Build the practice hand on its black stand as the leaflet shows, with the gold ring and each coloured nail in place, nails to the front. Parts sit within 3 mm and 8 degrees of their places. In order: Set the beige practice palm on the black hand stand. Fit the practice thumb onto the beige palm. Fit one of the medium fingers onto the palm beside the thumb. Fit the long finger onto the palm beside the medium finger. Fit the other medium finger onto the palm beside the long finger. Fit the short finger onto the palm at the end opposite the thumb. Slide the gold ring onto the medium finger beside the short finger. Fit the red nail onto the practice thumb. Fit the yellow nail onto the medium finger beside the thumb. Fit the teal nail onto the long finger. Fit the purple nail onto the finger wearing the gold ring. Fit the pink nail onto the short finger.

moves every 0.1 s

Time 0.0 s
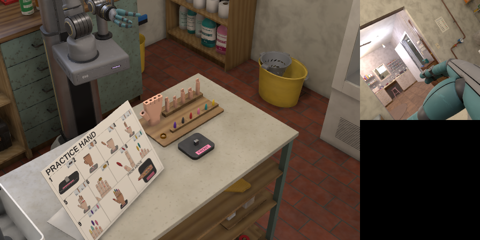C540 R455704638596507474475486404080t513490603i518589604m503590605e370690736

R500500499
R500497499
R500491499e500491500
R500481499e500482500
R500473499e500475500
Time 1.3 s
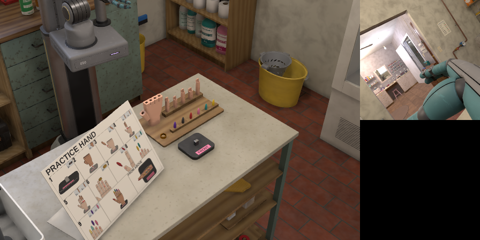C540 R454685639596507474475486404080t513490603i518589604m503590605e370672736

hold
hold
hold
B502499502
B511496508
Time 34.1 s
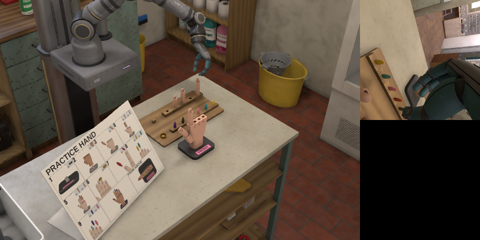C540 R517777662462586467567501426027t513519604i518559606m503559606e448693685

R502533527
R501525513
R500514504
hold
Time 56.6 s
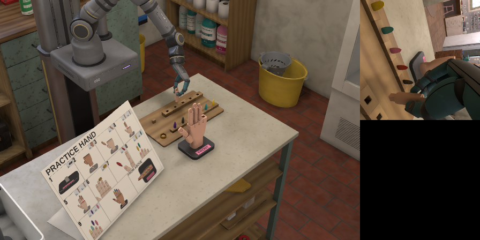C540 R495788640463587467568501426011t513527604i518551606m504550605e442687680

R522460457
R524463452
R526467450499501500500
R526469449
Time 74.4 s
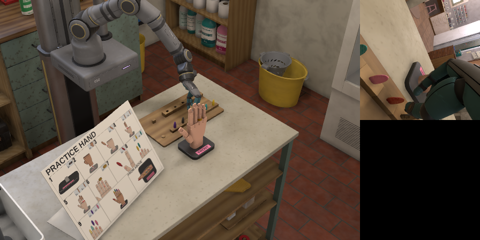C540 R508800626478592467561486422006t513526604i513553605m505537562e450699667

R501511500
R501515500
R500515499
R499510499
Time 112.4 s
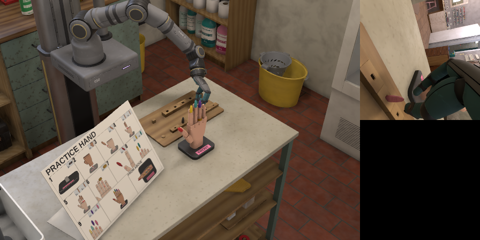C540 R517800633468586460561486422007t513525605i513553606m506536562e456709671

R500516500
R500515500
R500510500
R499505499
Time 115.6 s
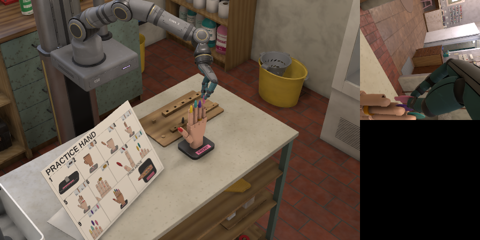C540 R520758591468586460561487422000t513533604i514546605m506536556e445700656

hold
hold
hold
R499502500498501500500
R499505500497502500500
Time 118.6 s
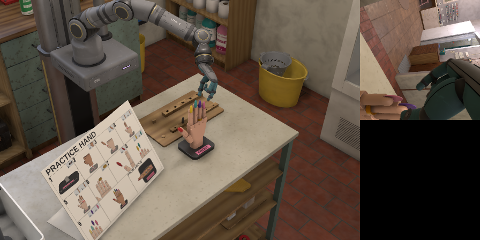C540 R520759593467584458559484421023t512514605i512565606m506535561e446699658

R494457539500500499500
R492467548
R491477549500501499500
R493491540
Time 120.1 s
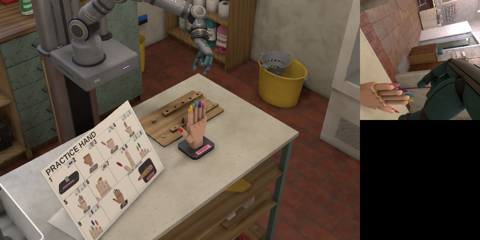C540 R516745615468585458558483420033t512508605i512570606m505536562e439687668

done
